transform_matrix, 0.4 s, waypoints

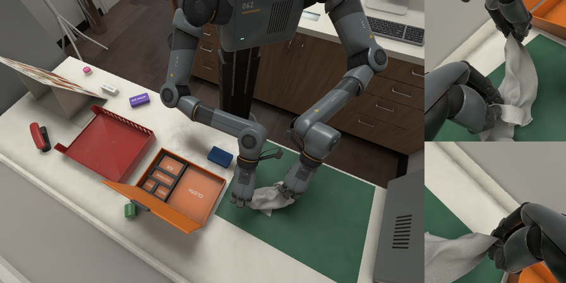R 627 -197 94, 15 -6 -99, 87 -47 16, 0, tips 18 47 119, 25 61 125, 6 59 124, -13 53 121. L 621 -46 85, 3 -3 -100, -74 67 -4, 0, tips 17 -47 119, 25 -59 125, 6 -58 124, -13 -53 121. Base. Camera 747 -298 800, -45 5 -89, 22 97 -5
right matrix: 0.470 0.870 0.149 0.627 0.883 -0.466 -0.061 -0.197 0.016 0.160 -0.987 0.094; gripper: 0.000; thumb: 0.018 0.047 0.119; index: 0.025 0.061 0.125; middle: 0.006 0.059 0.124; ring: -0.013 0.053 0.121
left matrix: -0.670 -0.742 0.028 0.621 -0.742 0.669 -0.029 -0.046 0.003 -0.040 -0.999 0.085; gripper: 0.000; thumb: 0.017 -0.047 0.119; index: 0.025 -0.059 0.125; middle: 0.006 -0.058 0.124; ring: -0.013 -0.053 0.121
base: 0.000 0.000 0.000

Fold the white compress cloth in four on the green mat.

right matrix: 0.468 0.860 0.201 0.618 0.883 -0.460 -0.091 -0.185 0.014 0.220 -0.975 0.147; thumb: 0.021 0.070 0.107; index: 0.023 0.039 0.116; middle: 0.006 0.048 0.119
left matrix: -0.694 -0.712 0.107 0.650 -0.720 0.685 -0.108 -0.032 0.003 -0.152 -0.988 0.143; thumb: 0.022 -0.070 0.106; index: 0.023 -0.038 0.115; middle: 0.006 -0.048 0.119
